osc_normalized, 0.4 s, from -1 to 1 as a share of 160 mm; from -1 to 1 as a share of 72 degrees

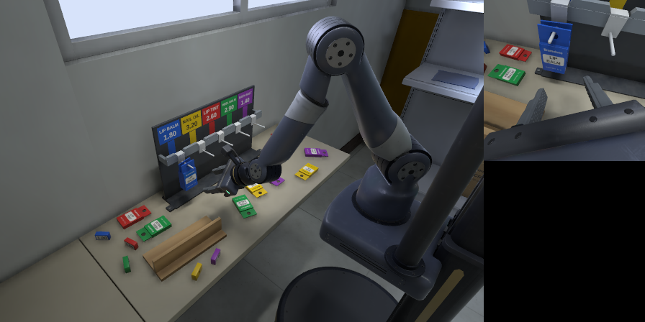R 491 279 131, 81 13 -57, 36 -88 31, 64. Base. Camera -53 747 737, 54 -60 -59, -73 -68 2

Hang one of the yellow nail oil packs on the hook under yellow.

[-0.089, -0.290, -0.039, -0.319, 0.069, 0.369, -0.16, 0.000, 0.000, 0.000]
